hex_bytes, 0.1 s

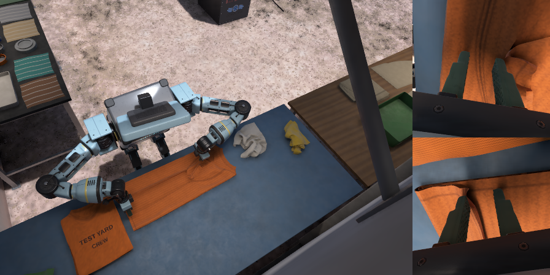R -331 1487 500, 13 97 -22, -49 26 83, 30. L 46 1484 857, -11 98 18, 50 21 -84, 30. Base. Camera 2323, 5 83 56, 100 -6 0

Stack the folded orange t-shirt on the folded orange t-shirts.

8018637D07867F6801B908017A87F485D7F7803BAF800800800
